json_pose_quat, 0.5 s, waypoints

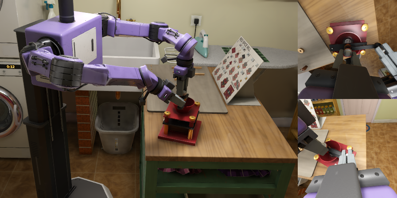R 571 -23 202, 64 47 -61, 59 -81 0, 7. L 551 74 203, 1 -1 -100, -20 -98 0, 27. Base. Camera 823 -1181 851, -28 83 -48, 94 34 4
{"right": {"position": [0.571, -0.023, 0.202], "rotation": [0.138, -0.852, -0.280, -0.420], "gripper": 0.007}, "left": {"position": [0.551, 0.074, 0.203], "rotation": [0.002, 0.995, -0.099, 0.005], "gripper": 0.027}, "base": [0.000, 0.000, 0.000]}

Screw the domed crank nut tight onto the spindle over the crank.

{"right": {"position": [0.571, -0.026, 0.202], "rotation": [0.137, -0.852, -0.278, -0.421], "gripper": 0.005}, "left": {"position": [0.564, 0.070, 0.203], "rotation": [0.000, 0.995, -0.100, 0.001]}}
